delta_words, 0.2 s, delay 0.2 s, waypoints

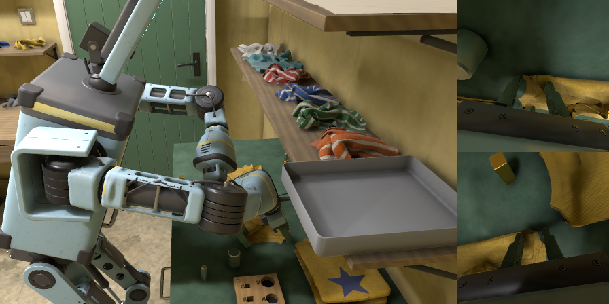R 186 776 912, 45 89 10, 12 5 -99, 34. L 54 778 895, 47 88 9, -10 -4 99, 45. Base. Camera 1600, 0 47 88, 100 0 0

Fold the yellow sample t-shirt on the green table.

R down 3 tipnear 1 cw 1 L down 2 near 1 tipaway 0 B500500500
